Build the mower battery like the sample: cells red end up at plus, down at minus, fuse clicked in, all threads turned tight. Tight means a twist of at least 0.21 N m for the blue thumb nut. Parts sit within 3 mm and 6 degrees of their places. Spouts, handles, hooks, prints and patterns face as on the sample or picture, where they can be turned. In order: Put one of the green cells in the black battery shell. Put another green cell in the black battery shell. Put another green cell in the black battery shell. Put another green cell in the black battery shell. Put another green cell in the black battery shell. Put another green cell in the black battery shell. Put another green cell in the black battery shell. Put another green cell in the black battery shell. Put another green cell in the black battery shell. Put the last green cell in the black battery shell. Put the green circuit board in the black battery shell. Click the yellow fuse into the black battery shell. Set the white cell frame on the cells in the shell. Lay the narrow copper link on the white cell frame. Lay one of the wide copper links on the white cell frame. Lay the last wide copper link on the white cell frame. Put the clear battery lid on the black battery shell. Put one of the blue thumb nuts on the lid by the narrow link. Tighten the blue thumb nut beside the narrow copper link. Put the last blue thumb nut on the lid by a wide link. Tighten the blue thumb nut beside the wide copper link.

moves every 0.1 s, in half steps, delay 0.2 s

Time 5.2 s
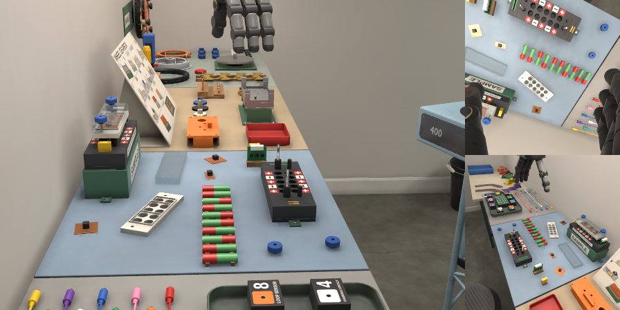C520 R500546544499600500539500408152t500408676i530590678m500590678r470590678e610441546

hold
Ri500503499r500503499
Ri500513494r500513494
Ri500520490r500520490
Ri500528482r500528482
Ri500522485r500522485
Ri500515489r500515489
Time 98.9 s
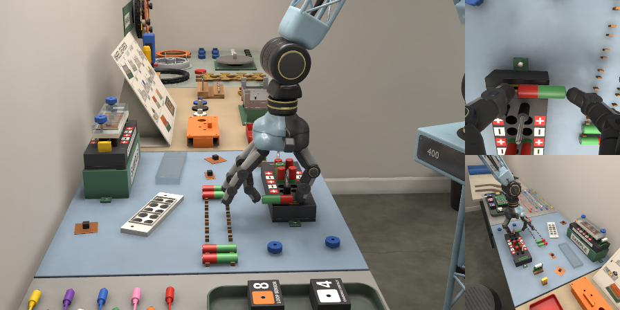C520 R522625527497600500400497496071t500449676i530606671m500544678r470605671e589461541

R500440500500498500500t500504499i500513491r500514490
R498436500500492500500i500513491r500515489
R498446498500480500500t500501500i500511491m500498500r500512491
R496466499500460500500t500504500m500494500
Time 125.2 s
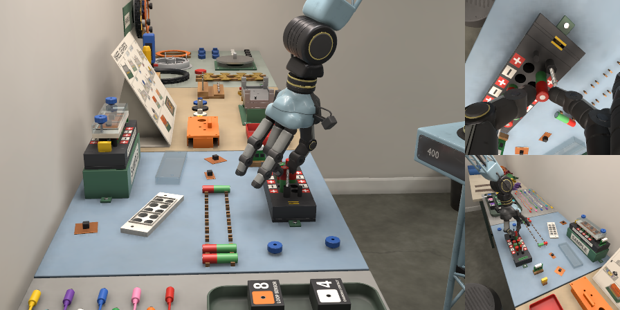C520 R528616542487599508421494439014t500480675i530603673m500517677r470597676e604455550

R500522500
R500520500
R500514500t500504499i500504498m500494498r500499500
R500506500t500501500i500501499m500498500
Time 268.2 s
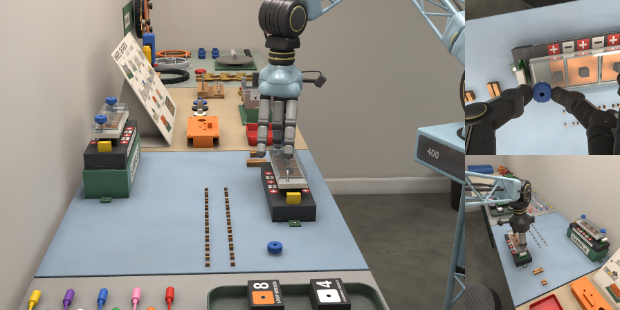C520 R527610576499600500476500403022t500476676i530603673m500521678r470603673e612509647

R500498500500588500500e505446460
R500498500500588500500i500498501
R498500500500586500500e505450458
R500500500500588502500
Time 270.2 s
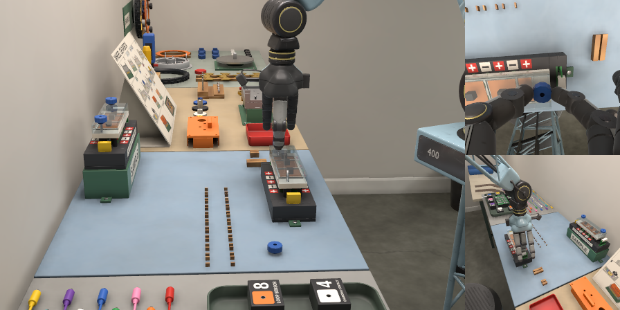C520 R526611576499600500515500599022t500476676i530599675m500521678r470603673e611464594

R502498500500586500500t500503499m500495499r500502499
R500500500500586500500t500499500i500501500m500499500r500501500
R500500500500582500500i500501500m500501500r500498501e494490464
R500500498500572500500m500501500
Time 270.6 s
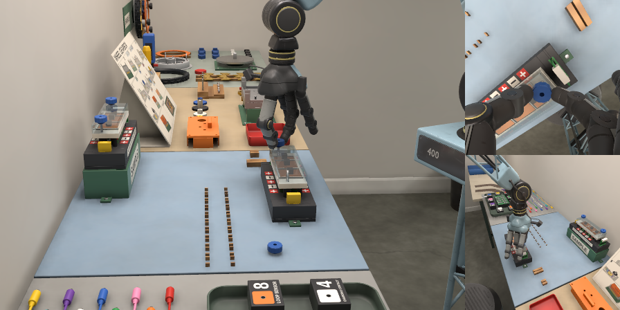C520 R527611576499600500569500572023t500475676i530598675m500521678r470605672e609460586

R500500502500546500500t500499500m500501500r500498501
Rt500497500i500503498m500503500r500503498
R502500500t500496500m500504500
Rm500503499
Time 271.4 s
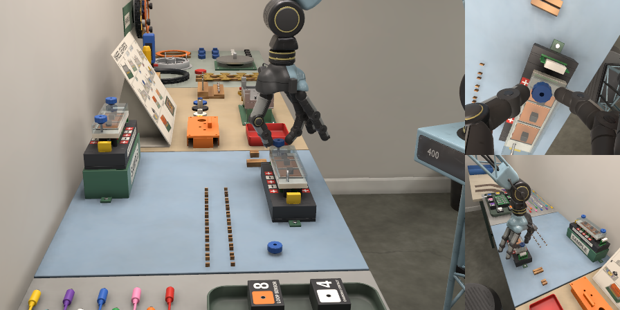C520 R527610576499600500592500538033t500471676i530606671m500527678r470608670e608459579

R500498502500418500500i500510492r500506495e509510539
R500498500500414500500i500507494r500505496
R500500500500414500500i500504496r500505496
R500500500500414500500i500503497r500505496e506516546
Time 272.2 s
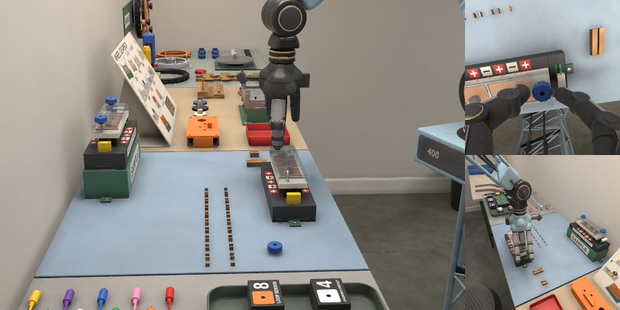C520 R526610576499600500509500600033t500471676i530623659m500527678r470623658e611463593

R500500500500414500500
R500500500500414500500e507534564
R500500498500414498500
R500500500500414498500e505542565
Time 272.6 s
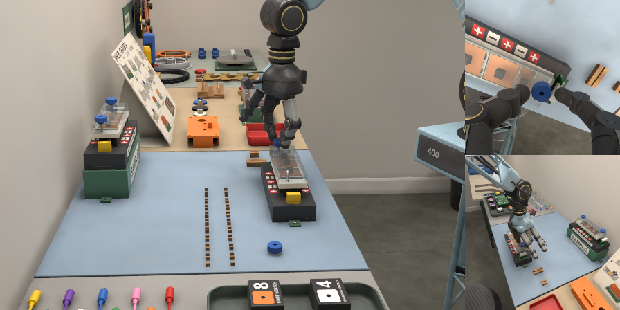C520 R526610576499600500450499587033t500471676i530625657m500527678r470625657e612467604

R500500500500414500500
R500500500500414500500e505546565
R500500498500412500500
R500502500500412500500e500552562
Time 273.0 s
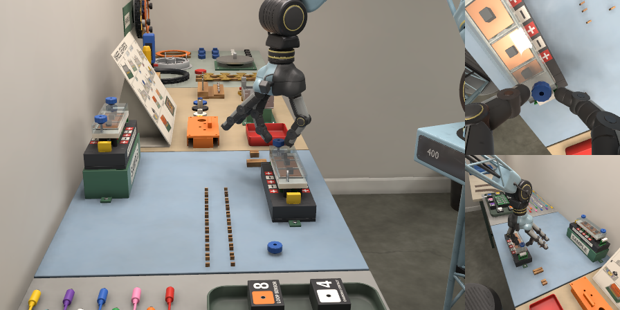C520 R526610576499600500410499543033t500471676i530625657m500527678r470625657e613475616

R500500500500414500500e499552558
R502500498500414500500
R500500498502414500500e496554552
R500500498502412500500
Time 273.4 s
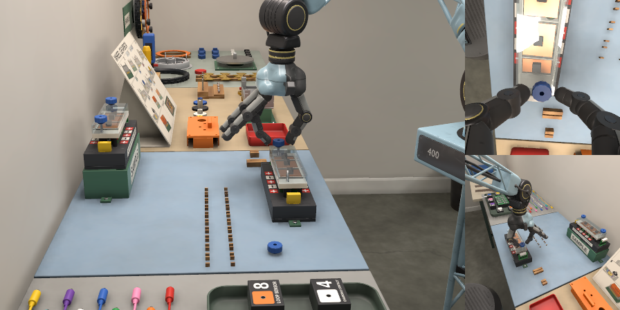C520 R526610576499600500401499483033t500471676i530625657m500527678r470625657e614485628

R500500500502414500500e495558548
R500500500500414498500
R502502500500414498500
R500500500500412500500e492554537
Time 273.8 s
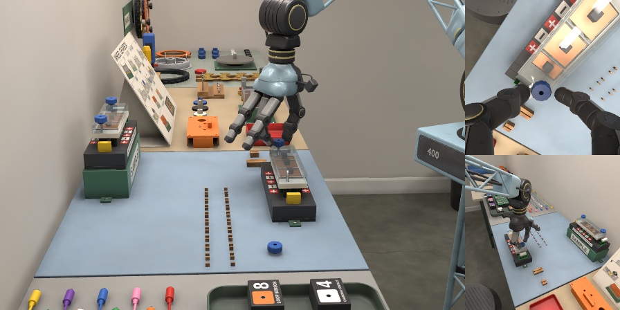C520 R526610576499600500429499430033t500471676i530625657m500527678r470625657e613496639

R502500498500412500500
R502500500502412500500e492556535
R502500500502414500500
R500500500500414500500e492554528
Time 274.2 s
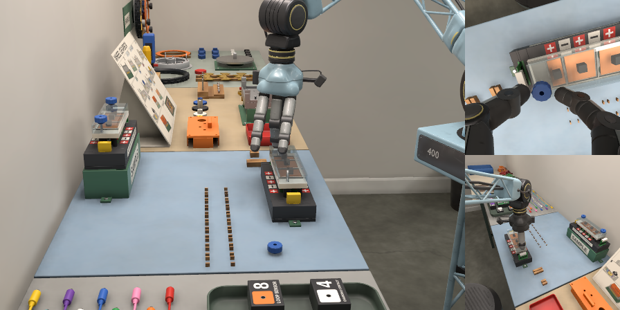C520 R527610576499600499482499402033t500471676i530625657m500527678r470625657e612507647

R500500500500414500500
R500502500500412500500e491552525
R502500498502412500500e486552522
R500502500502414500500
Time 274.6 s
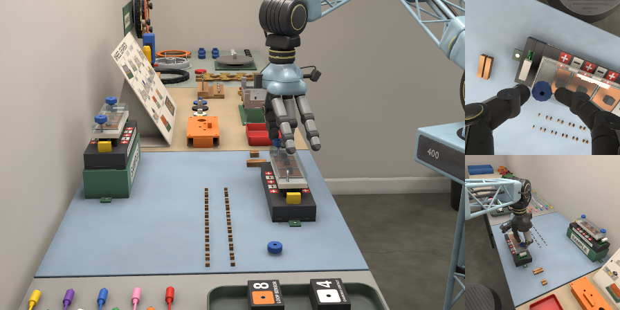C520 R527610576499600500542500409033t500471676i530625657m500527678r470625657e611518652

R500504500502414500500e490548519
R500502500500416500500t500504500m500498501
R500502500500420500500t500505500m500496501e491544514
R500500500500440500500t500505500m500496500
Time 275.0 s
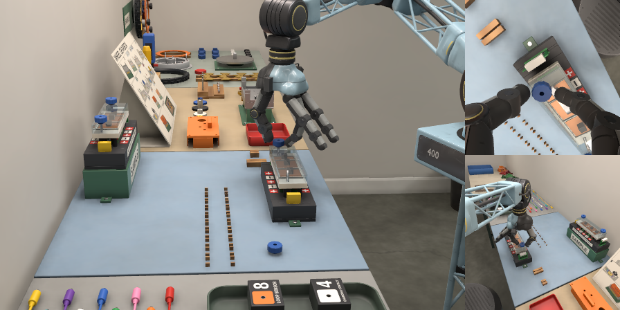C520 R527610576499600500586501450033t500471676i530625657m500527678r470625657e609528657

R500500500500470500500t500502500m500494500
R502500500502508500500t500500499m500494500
R502500500502544500500t500503499m500497499e503478493
R500500498500568500500t500508498i500496503m500491497r500496504
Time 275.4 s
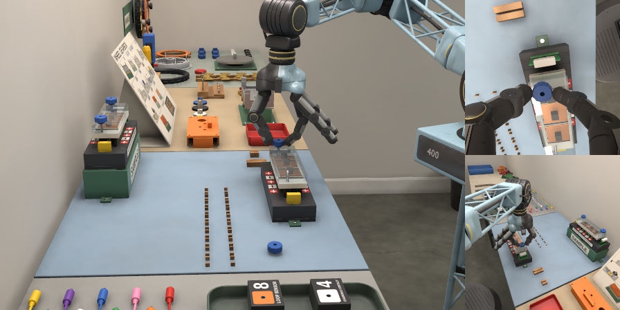C520 R527610576499600500598501481026t500474676i530625657m500523679r470625657e608534659

R500500498498582500500t500513496i500493506m500486494r500493506e507462486
R500498500500586500500t500514495i500493506m500483493r500493506
R500500498500588500500t500513496i500492506m500482493r500492506e508452482
R500498498500588500500i500492506m500483494r500492506
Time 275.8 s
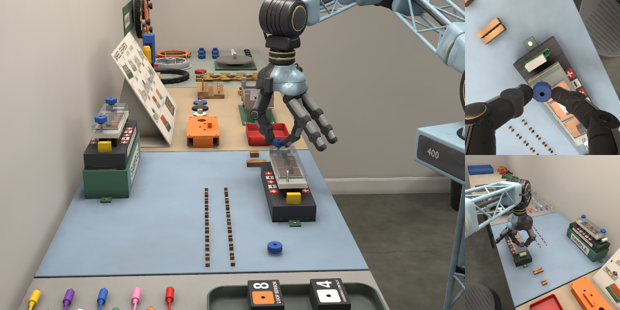C520 R527610576499600500579500438023t500475676i530621660m500521678r470620661e609528657

R500498500498588500500i500492506r500492506e510454479
R500498498498588500500i500492505r500492505
R500500498500588500500i500492505r500492505e507454478
R500498498500586500500i500492505r500492505
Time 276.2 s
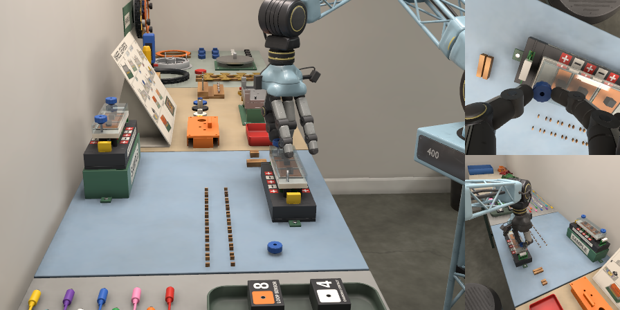C520 R527610576500600500529500404023t500475676i530612667m500521678r470612668e610518652

R500498498500586500500i500492505r500492505e508450472
R500498500498588502500i500492504
R500500498500588500500e509446467
R500498500500588500500
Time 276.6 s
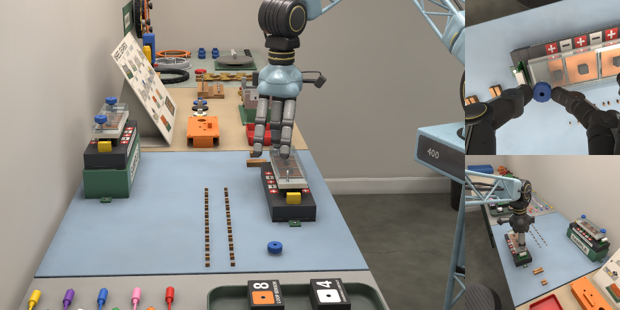C520 R527610576500600500469500405022t500475676i530602673m500521678r470602673e611508647

R498500498500586500500i500497501e504450462
R500498500498588502500
R500500500498588500500e505450458
R500498500500588500500e502448454
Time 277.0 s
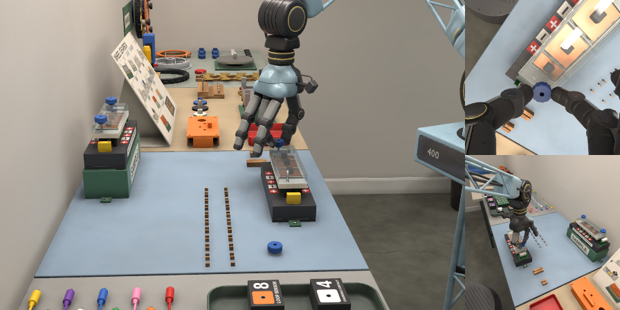C520 R526611576499600501420500440022t500475676i530596675m500521678r470600675e612497639

R498500500500586500500
R500498500500586502500e502450446
R500498500500588500500
R500500500498588500500e501452442
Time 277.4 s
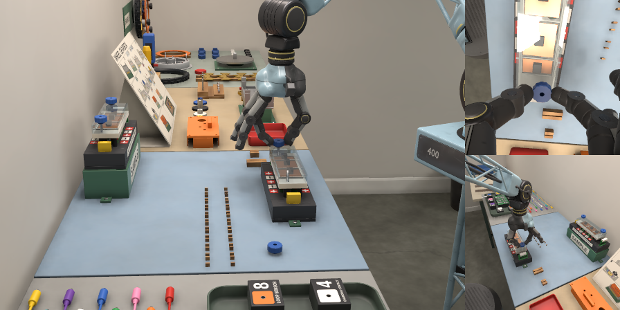C520 R526611576499600500400499497022t500476676i530595676m500521678r470600675e613486630

R500498500498588500500e499454441
R500498500500586502500e499458441
R500500500500586500500
R500500500500588500500e496462437
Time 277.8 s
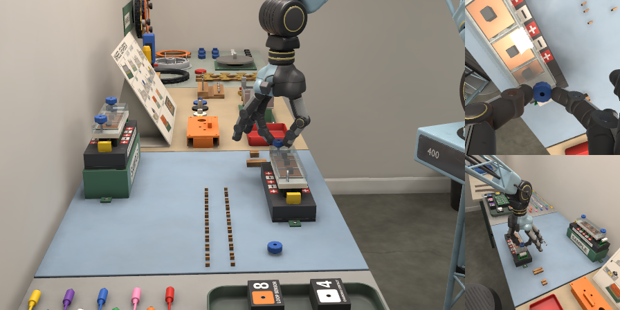C520 R526610576499600500417500555022t500476676i530595676m500521678r470600675e613476618

R500498500500588500500
R500498500500588500500e494468440
R500500500500586500500
R500500502500586500500e494474446
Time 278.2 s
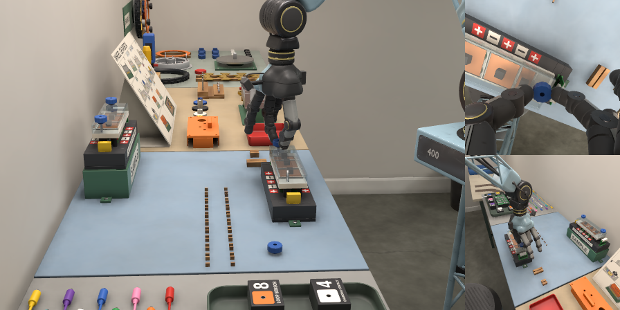C520 R526610576499600500463500593022t500476676i530595676m500521678r470600675e612469605

R500498500500588500500e494476448
R500500500500588502500
R502500500500588500500e493482452
R502498500500586500500t500506498m500491497
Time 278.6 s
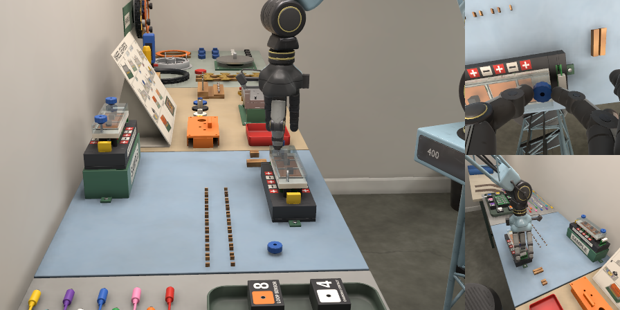C520 R526611576499600500524500597022t500476676i530595676m500521678r470600675e611463594

R502500500500586500500t500499500m500499500e493488461
R502500500500584500500m500501500
R502500500500580500500
R500500500500560500500t500499500m500501500e497494476
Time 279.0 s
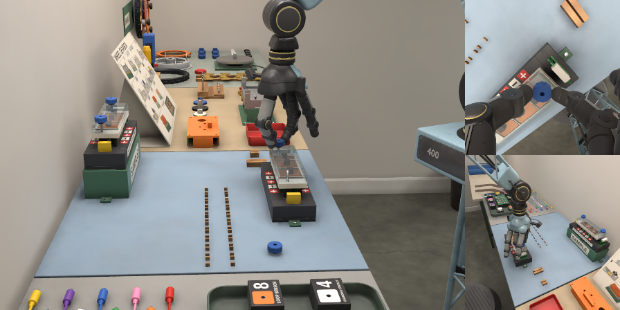C520 R527611576499600500575501566024t500475676i530595676m500522679r470600675e609460585

R500500500502530500500m500501500
Rt500496500m500504500
R500500500500500500500
hold
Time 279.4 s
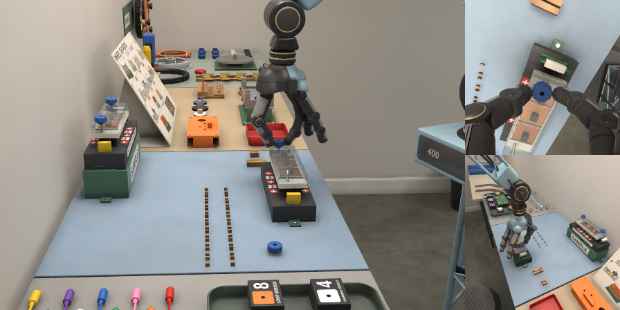C520 R527611576499600500593501537027t500473676i530595676m500524679r470600675e608459580

Rt500499500i500514493r500512492
R500500500500496500500i500517491r500518488
R500498500500472500500t500501500i500517490r500519487e499498494
R500496502500442500500i500515489r500515489
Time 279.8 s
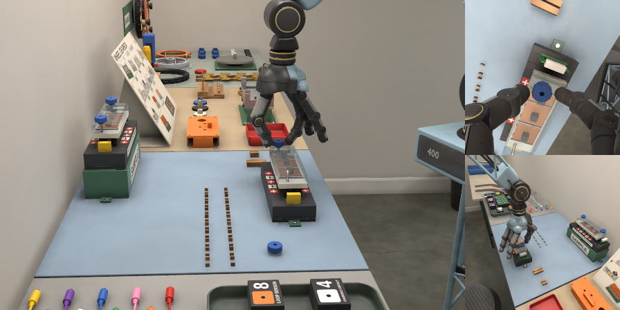C520 R527611576499600500593501537033t500470676i530602673m500527679r470604672e608459580

R500496500500422500500i500513490m500499500r500509493
R500498500500416500500i500510492
R498500500500414500500r500502498e506512536
R498500500500412500500
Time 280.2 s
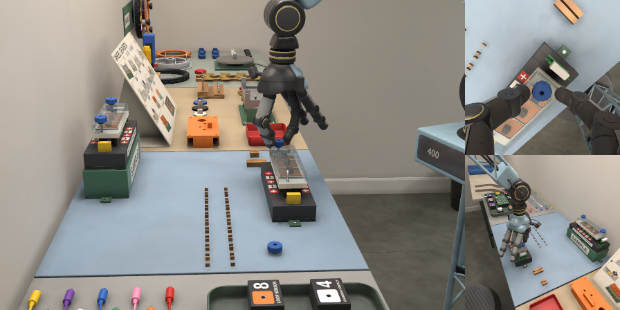C520 R527610576499600500571501571033t500471676i530621660m500527679r470623659e609459581

R500500502500412500500r500501499e506516546
R500500500500412500500i500501499r500503497
R500500500500414500500e507518550
R498500500500414500500
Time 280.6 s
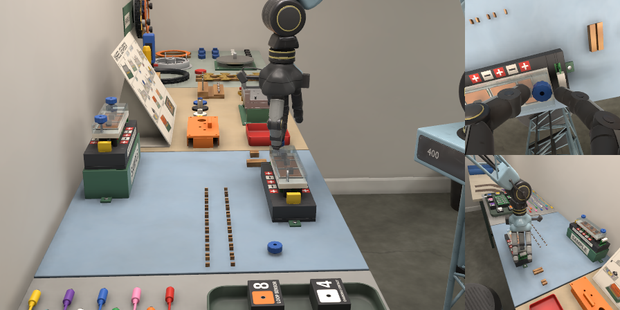C520 R527610576499600500517500599032t500471676i530624658m500526679r470622660e610461588

R498498500500412500500e509524555
R500498500500412500500e507526558
R500500500500412500500e508530562
R500502500500414500500e506534562
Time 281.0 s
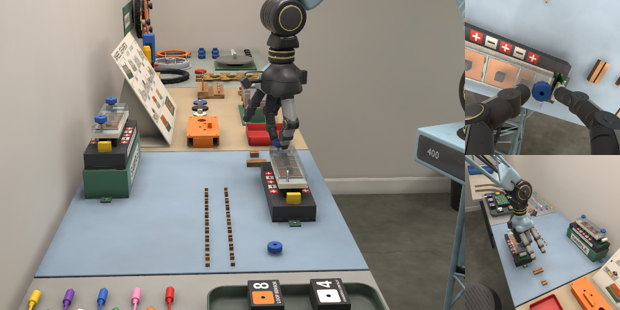C520 R526610576499600500457500590032t500471676i530624657m500526679r470622659e612465598

R500502498500414500500
R500500500500414500500e504540563
R500500500500412500500
R500500500500412500500e503546565
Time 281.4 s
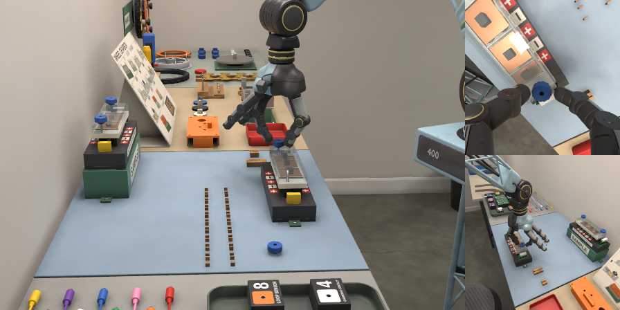C520 R526610576499600500413499550032t500471676i530625657m500526679r470622659e613471610

R500500498500414500500e500548562
R500500498502414500500
R500500500502414500500e498552556
R502500498500412500500
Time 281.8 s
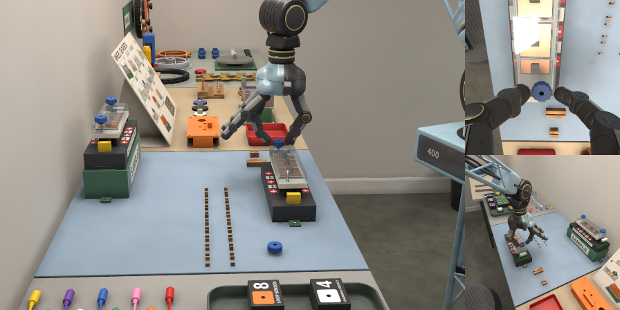C520 R526610576499600500400499491032t500471676i530625657m500526679r470622659e614480623

R502500500500412498500e497558556
R500500500500414500500
R500502498502414500500e492556547
R502502500502412500500
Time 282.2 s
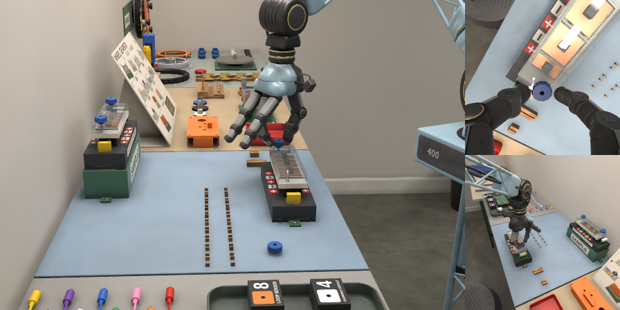C520 R527610576499600500424499435032t500471676i530625657m500526679r470622659e614491634

R502500500500412500500e493558541
R500500500500414500500
R500500500500414500500e492556535
R500500500502412500500
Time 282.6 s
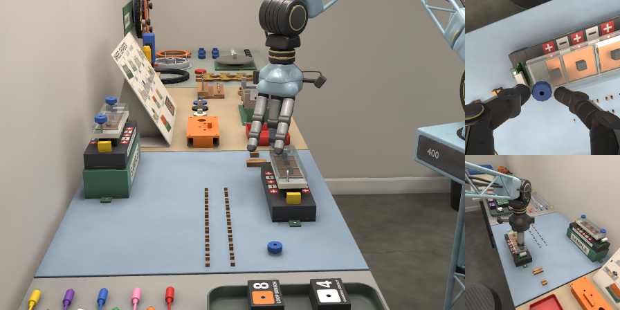C520 R527610576499600500475499403032t500471676i530625657m500526679r470622659e613502643

R500500498502412500500e489556531
R502500500502412500500
R502502500500414500500e492554527
R502500500500414500500
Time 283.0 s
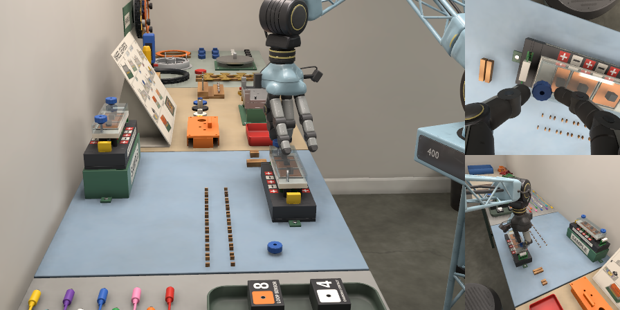C520 R527610575499600500536500407032t500471676i530625657m500526679r470622659e612513650

R500502500500412500500e491552523
R500502500502412500500t500503500m500497500r500503497e486552520
R500504500502418500500t500506500m500494500
R500500500500428500500
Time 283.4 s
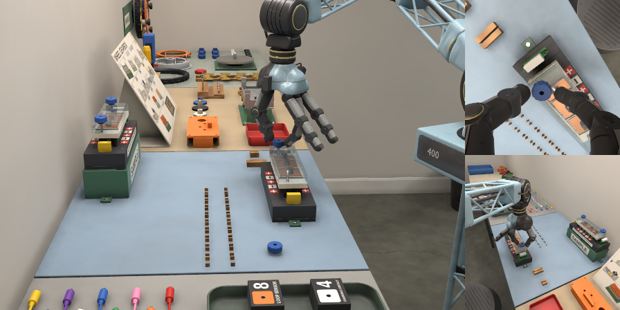C520 R527610576499600500583501444032t500471676i530625657m500526679r470622659e610523655

R500500500500456500500t500506500m500494500r500503497e493524506
R500500500500486500500t500503499m500495498
R502500498502526500500t500507497i500495505m500488495r500500499
R502500498500558500500t500511495i500493506m500482492r500496503e503468487
